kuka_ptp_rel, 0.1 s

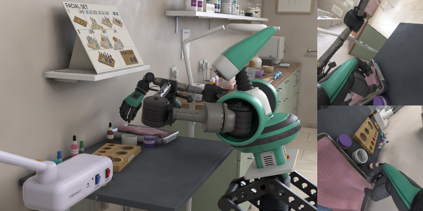R joints 103 38 -70 70 -83 72 118, 696 -168 876, 32 -12 -94, 11 99 -9, 22, tips 15 28 124, 21 66 126, 4 65 125, -12 66 121, -28 68 110. L joints 112 28 -82 111 90 -55 -16, 467 -107 901, 30 -9 -95, 11 99 -6, 30, tips 15 -24 125, 21 -70 126, 4 -69 126, -13 -70 122, -28 -72 109. Torso joints 112. Base. Camera -192 1761 1343, 35 -92 -18, -93 -36 2

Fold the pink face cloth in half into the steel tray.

R: PTP_REL {A1 -0.05, A2 -0.15, A3 0.10, A4 -0.43, A5 0.10, A6 -0.15, A7 -0.35}
R: GRIP(45.4)
R: SET_thumb({thumb_x 0.0, thumb_y -1.1, thumb_z 0.0})
R: SET_index({index_x 0.0, index_y 1.2, index_z 0.0})
R: SET_middle({middle_x 0.0, middle_y 3.3, middle_z 0.0})
R: SET_ring({ring_x 0.0, ring_y 1.6, ring_z 0.0})
R: SET_little({little_x -0.1, little_y 3.7, little_z 0.0})
L: GRIP(30.5)
